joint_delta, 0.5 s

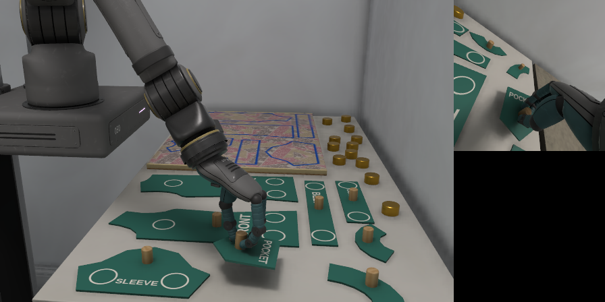R joints 68 46 30 116 30 -15 -55, 426 -271 57, 0 0 -100, 87 -50 0, 10, tips 13 26 104, 18 49 106, 3 49 105. Torso joints 566. Base. Camera 472 -842 365, -11 94 -31, 99 12 0

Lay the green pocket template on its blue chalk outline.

R501460506523505527501490t500506498i500496499m500498499 B500500500
